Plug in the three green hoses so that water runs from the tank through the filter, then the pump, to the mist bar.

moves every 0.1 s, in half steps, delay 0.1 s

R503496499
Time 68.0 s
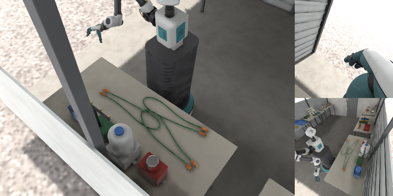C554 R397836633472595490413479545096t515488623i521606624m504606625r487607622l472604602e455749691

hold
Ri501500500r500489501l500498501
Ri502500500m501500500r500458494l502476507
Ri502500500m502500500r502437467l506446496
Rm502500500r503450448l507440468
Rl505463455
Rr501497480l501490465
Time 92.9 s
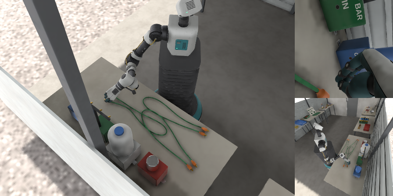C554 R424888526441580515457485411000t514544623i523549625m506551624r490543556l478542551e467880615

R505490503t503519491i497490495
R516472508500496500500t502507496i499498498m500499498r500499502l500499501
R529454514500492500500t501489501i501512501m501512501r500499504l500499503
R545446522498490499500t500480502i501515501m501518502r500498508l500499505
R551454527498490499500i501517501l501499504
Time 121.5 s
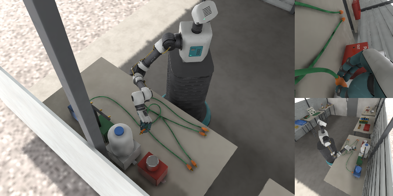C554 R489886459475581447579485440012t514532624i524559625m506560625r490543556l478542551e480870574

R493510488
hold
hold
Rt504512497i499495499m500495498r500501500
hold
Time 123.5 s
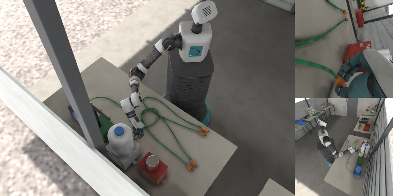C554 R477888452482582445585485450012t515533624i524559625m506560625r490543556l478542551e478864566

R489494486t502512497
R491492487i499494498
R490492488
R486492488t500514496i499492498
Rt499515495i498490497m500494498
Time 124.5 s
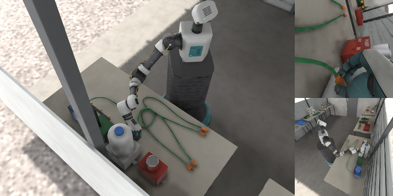C554 R474888449483582445585485450012t517533624i524561626m506559625r490543556l478542551e480863561

R494496495t499523491i497486495m499490495
R492496494t499524491
R487496494m499489495
R482496491i497485495
R477496489
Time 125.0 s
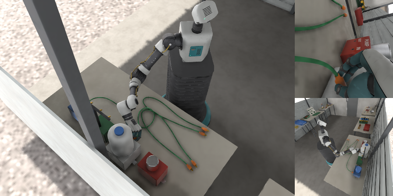C554 R473888449483582445585484450012t517534624i524562626m506560625r490543556l478542551e480863560

R475496488t501523491i497486495m500489495
R475496488
R475496488
R478496491
R478496496
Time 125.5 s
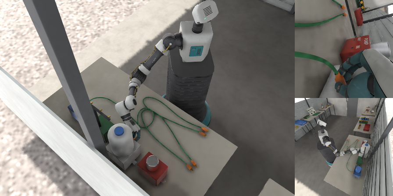C554 R472888448484582445586484451011t519538623i525565627m507563626r490543556l478542551e480862559

R486496497
R498496499
R503496499
hold
R498496499
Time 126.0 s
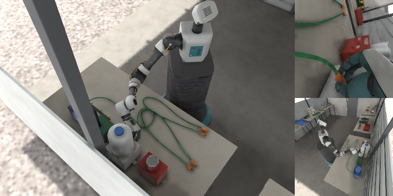C554 R472888448483582445585484450011t518538623i525565626m506563626r490543556l478542551e480863560

hold
hold
R504496502t500521490
R507498504
R509498504
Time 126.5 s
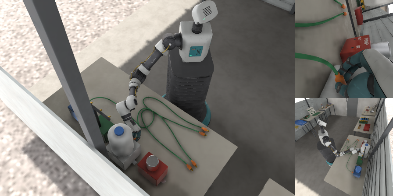C554 R472888448482581445585485450011t517536623i524564626m506561626r490543556l478542551e480863560

Rt501516494i499489497m500492497
R505496504t502518494
Rt502521492i498489496m500491496
Rt503523490i497488496m499490495
Rt501512496i499494498m500495498
R504496502t500499500i501500500m501500500
R504494502t500498500i501502500m501502500
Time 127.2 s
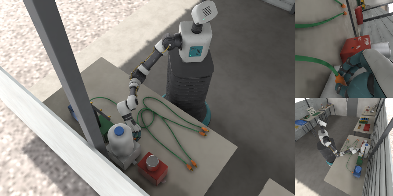C554 R473888448482581445585485450013t517534624i525563626m506561626r490543556l478542551e480863561

R504490502t500496500i500504500m500504500
R507482508t500493500i499507500m499508500r500499502l500499501
R515472519501502498500t499492500i499505500m500506500r500500504l501497503
R521464526503512488500t499495500i499502499r500499504l501498505
R523458527505528476500t499498500r500497504
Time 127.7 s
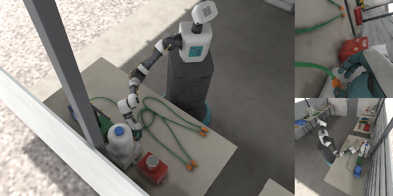C554 R475883450483582446583483447029t516525624i524569626m506569625r490543559l479539554e478863564

R522458524507536468500r500497504l500500502
R519462520507536468500r500499504l500500502
R514468516506528474500r500501503
R512476512503520481500i500499500r500500502l500500502
R507484508502512487500r500500502
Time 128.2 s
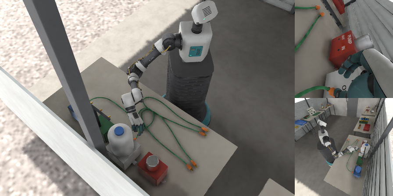C554 R479876455490588454561469427029t515525624i524569625m507569625r490540565l478539558e473861570

Rl501500502
R504496502
hold
hold
B501501500
B505506497
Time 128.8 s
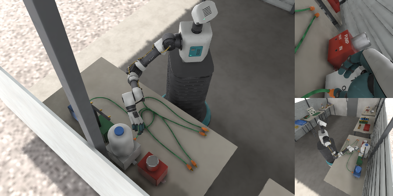C554 R480875455491589455558468425028t515525624i524568625m507569625r490540566l479539559e473861571

B514516493
B525528488
B534538484
B539543481
B539544481
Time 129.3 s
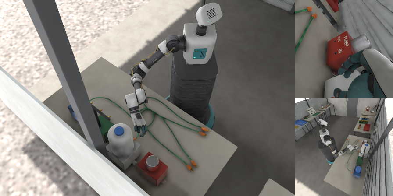C554 R489875447489589455555468423028t515525624i524568625m507569625r490540566l479539559e487861562

B537541482
B531534485
B524526488
B513514494
B506507497
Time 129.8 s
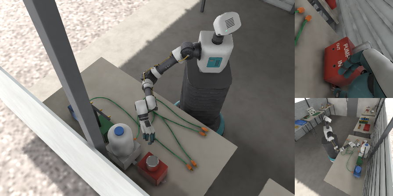C554 R498876437487589456551468420028t515525624i524568625m507569625r490540566l479539559e501860554

B508511495
B516523490
B525535485
B532544482
B536548481
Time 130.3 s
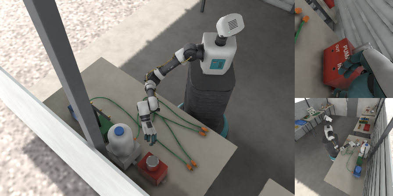C554 R505875433485589456548468418028t515525624i524568625m507569625r490540566l479539559e514861547

B535547481
B531542482
R495498506 B524532486
B515520491
B507509496
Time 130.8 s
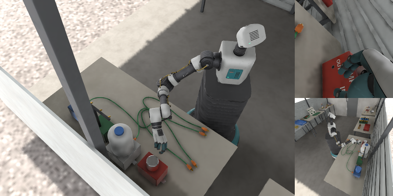C554 R516875422482589458543468416028t515525624i524568625m507569625r490540566l479539559e530860538

B505509496
B511519493
B520533487
B527543483
B530550481
